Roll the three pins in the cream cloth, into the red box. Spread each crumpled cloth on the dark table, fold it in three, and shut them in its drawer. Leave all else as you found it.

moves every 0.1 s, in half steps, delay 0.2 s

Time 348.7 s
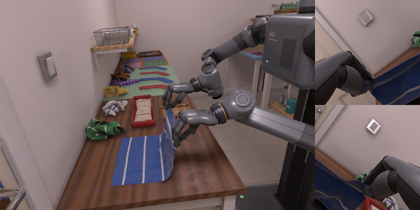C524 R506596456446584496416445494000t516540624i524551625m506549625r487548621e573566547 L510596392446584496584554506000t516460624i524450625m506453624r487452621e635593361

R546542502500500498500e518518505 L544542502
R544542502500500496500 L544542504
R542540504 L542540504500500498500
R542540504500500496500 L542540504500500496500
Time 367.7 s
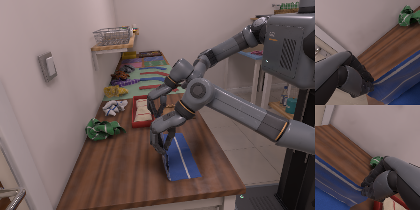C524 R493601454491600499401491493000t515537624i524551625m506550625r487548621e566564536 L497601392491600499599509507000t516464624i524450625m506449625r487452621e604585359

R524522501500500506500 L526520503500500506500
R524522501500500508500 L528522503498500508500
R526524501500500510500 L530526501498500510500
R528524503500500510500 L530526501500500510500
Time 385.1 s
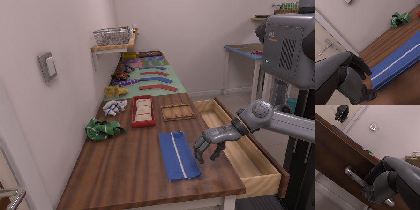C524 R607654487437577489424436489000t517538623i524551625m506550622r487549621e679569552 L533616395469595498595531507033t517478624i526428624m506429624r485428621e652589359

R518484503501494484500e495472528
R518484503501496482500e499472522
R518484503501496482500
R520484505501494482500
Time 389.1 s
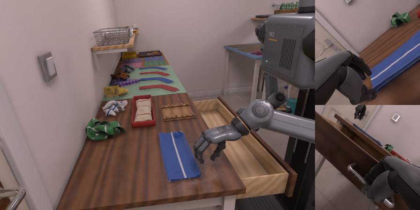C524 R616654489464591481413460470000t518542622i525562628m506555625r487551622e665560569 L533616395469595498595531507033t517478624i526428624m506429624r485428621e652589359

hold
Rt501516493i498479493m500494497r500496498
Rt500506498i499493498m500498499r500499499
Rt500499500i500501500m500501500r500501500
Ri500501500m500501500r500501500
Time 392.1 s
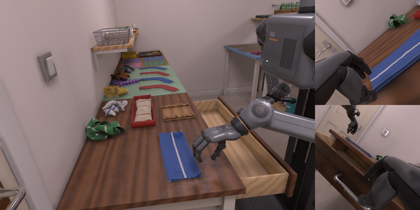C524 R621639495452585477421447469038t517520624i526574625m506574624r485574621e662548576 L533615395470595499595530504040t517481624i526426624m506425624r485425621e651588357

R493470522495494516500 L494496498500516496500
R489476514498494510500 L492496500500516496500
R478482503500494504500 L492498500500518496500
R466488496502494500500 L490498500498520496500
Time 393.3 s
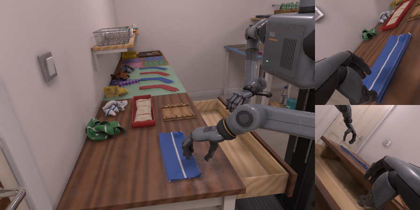C524 R590626494450581469431441457041t517518624i526575625m506575624r485575621e646541582 L526613395482598508587520455040t517481624i526425624m506425624r485424621e635566336

R417482472511486488500 L486502501498530496500
R421476472513484487500 L486502499496530496500
R431474473513482485500e452514502 L488500499496526496500
R437474471511480484500e418496506 L488500501498522496500
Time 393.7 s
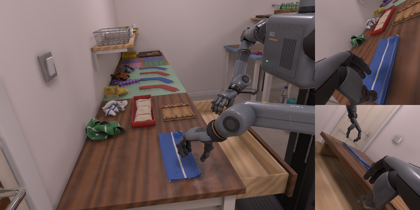C524 R573624489460586470431450448041t517518624i526575625m506575624r485575621e640545582 L524613396488599510577516438040t517481624i526425624m506425624r485424621e625555332

R443478473511482486500e400480504 L488502501498522496500
R447480478513482489500 L490502502498520496500
R449482480512482491500 L492502502498518498500
R449484478510482490500 L492502500496518498500
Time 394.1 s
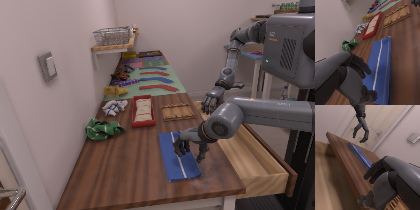C524 R559618482476593474435464433041t517518624i526575625m506575624r485575621e624545583 L520613396492599509564512424040t517481624i526425624m506425624r485424621e617552332

R447486474510482492500 L492502502496518498500
R441488471512480493500 L490502502498520498500
R439494471512476495500 L488502501498520498500
R437496467510474496500 L488502501496520498500
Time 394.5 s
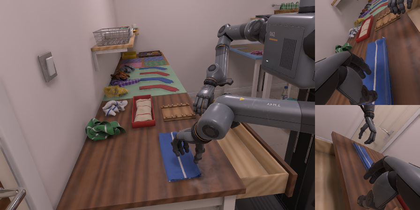C524 R550616478484596478442473423041t517518624i526575625m506575624r485575621e604538580 L519614396495600508554509417040t517481624i526425624m506425624r485424621e612553334

R437498467510474496500 L490504502496520498500
R439498467510474496500 L492504502496518498500
R441498467510476496500 L492502500496518498500
R445498468510476496500 L492502502496516498500
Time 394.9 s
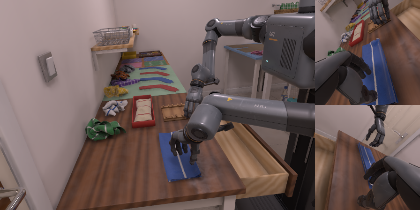C524 R537615471492598484457482412041t517518624i526575625m506575624r485575621e583529570 L517615397497600506541507409040t517481624i526425624m506425624r485424621e607555336

R447500470508476498500 L492502502498516498500
R449500470508474498500 L492504502498516500500
R453502472508476498500 L494504502496514500500
R453500472508476498500 L494502504498512500500
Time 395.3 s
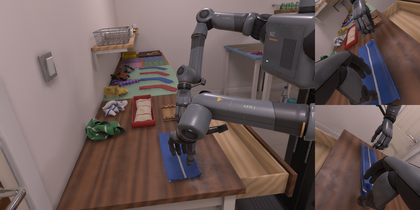C524 R525615464497599490474489404041t517518624i526575625m506575624r485575621e566515552 L515615397499600504529504404040t517481624i526425624m506425624r485424621e602557339

R459502472508478498500 L494502502498510500500
R461504472508478500500 L494502500498510500500
R465506474506478500500e481510435 L494504502498510500500
R467504476504480498500e484522449 L496504502496508498500e488494505
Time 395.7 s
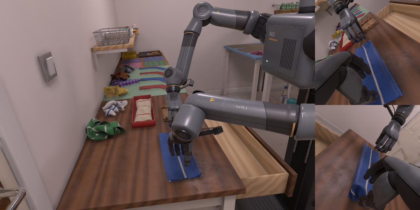C524 R515616458499600495491495400041t517518624i526575625m506575624r485575621e557508531 L514616397500600502520502402040t517481624i526425624m506425624r485424621e598558341

R469506479504482498500e488528461 L496502502496508500500
R473506481504484500500e489530467 L496502502498506500500
R484504489504490500500e495520482 L500502502500504500500
Re498506494
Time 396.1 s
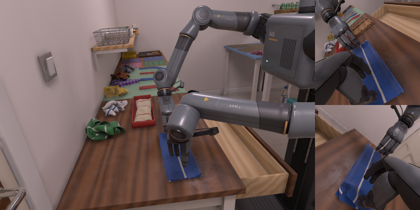C524 R507617452500600500508500400041t517518624i526575625m506575624r485575621e554511519 L512617398500600500513500401040t517481624i526425624m506425624r485424621e595557343

hold
hold
hold
R500500500
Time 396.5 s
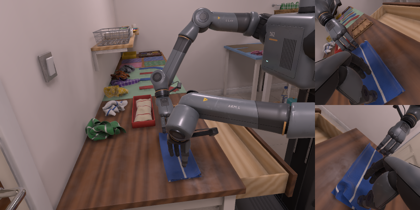C524 R506617451500600501512501401041t517518624i526575625m506575624r485575621e553514516 L512617398500600500511500401040t517481624i526425624m506425624r485424621e594557343

R500504498 L500504500
R502512496 L500512500
R502518494e498520504 L502520502
R502522494e498526508 L502524502
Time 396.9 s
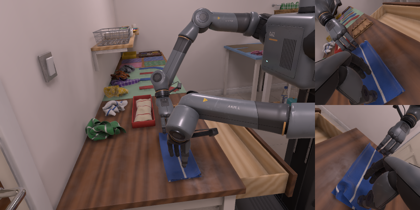C524 R505618451500600501511501401041t517518624i526575625m506575624r485575621e553514517 L512618398500600500511500401040t517481624i526425624m506425624r485424621e594557343

R500524494e498526504 L500524502
R502526492e498526500 L500526502
R504524492500498502500e498524500 L502524500
R502520494e500522504 L502522500
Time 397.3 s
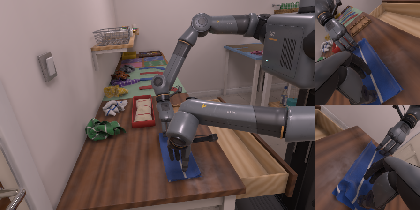C524 R506622450500600501511501401041t517518624i526575625m506575624r485575621e552519517 L512622398500600500511500401040t517481624i526425624m506425624r485424621e594559344

R502514496 L502514500
R500506498 L502508502
hold
hold
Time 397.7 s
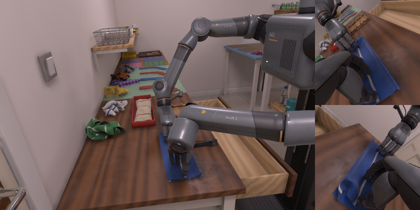C524 R506627449499600501512501401041t517518624i526575625m506575624r485575621e552524517 L513627398500600500512500401040t517481624i526425624m506425624r485424621e594562345

hold
R500502500 L500500500
R500504500 L500504500
R500506500 L500506500
R500508500 L500508500
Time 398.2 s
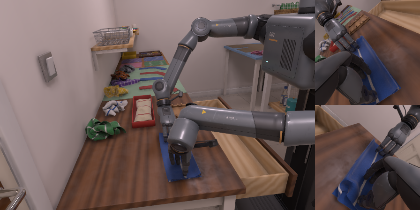C524 R506627449499600501512501401041t517518624i526575625m506575624r485575621e552524517 L513627398500600500512500401040t517481624i526425624m506425624r485424621e594562345

R500508500 L500506500
R500510502 L500508500
R500508502t500501500
L500508500
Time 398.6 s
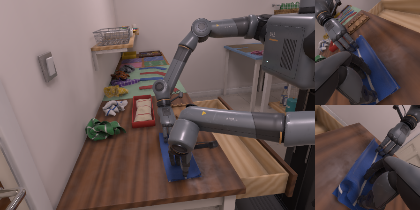C524 R506628449499600501512501401041t517518624i526575625m506575624r485575621e552525517 L513628398500600500512500401040t517482624i526425624m506425624r485424621e594562346

Li500499501
Rm500500501
Lm500500501
R500510500
Li500498500
Lt501499500
Rt500502500
Li500498500
Rm500501500
Rt500506500i500495500m500495500r500495500 Lt500495500i500505500m500505500r500505500
R500508498 L500510502
R500508496i500495500m500495500r500495500 L498510504t500495500m500505500r500505500
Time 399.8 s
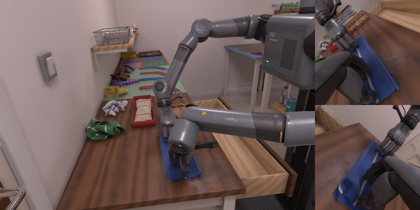C524 R506628449499600501512501401041t517518624i526575625m506575625r485575621e552525517 L513628398500600500512500401040t517482624i526425625m506425625r485424621e594562346

R500510494t500506500i499494500m500494500r500496500 L498508504t500495500i499505500m500505500r500505500
R500508494i499494500r500496500 L498508504t500495500i500505500m500505500r500505500
R500510494t500506500i499494500m500494500r500496500 L498510506t500495500i499505500m500506500r500506500
R500510494t501506500i499493500m500494500r500496500 L498508504t501494500i499506500m500506500r500506500
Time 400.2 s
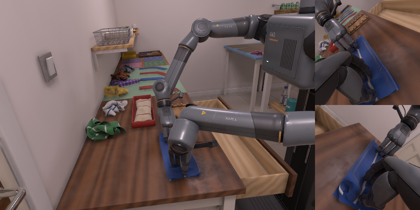C524 R506628448499600501512501401033t516521624i526571625m506570625r485570621e552525516 L513628399500600500511500401033t516479624i526430625m506430625r485430621e594563346

R500510494t501507499i499493499m500494499r500496500 L500508504t501494500i499506500m500506500r501506500
R500510494t501507499i499492499m500494499r500496500 L498510504t501494500i499506500m500506500r501506500
R500508494t500507499i499493499m500494499r500496500 L498510504t500494499i499507499m500506499r501506500
R500508494i499494500m500495500r500496500 L500508504t500493499i499507499m500506499r501506500
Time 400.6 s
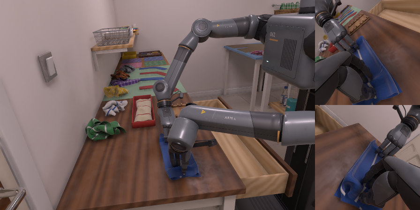C524 R507627446499600501512501401021t516526624i525564625m506563625r486564621e552525515 L513628401500600500511500401021t516474624i525436625m506436625r486438621e593563347

R498508494t500505500i499494500m500495500r500496500 L498508504i499506500m500506500r501506500
R498510494t501505500i499494500m500495500r500496500 L498508502t500495500i499506500m500505500r501506500
R500510494t501506500i499493499m500495500r500495500 L498510502t500496500i499506500m500505500r501506499
R500510496t501502500i499493499m500495500r500495500 L498510502t500496500i499507499m500506500
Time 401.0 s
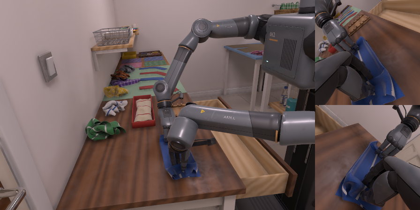C524 R507627445499600501512501401010t516530624i524557625m506556625r486559621e551525514 L512628402500600500511500401008t516467623i524443625m506443625r487446621e593563347

Ri499494498m500494499r500495500 Lt500495500i499506499m500505500r500503500
R500510498t501506499i500498499m500498499r501494500 Lt500494500m500506500
Rt502518495i499493497m500496497r501494500 Lt501492498i500505499m500503499
Rt503528490i499488495m500494496 Lt502480493i499512496m500506497
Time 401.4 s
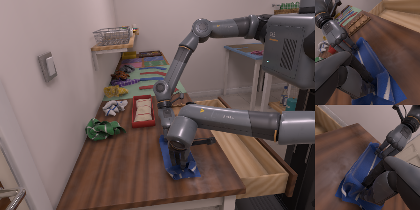C524 R507627444499600501512501401006t516530625i524551625m506553625r487554621e551525514 L512628403500600500511500401001t516466624i524449625m506448625r487451621e593563348

R500508500t504533486i499483492m500493496 Lt504470487i499518492m500509495
Lt504467486i498519491m500510495
hold
Rm500492496
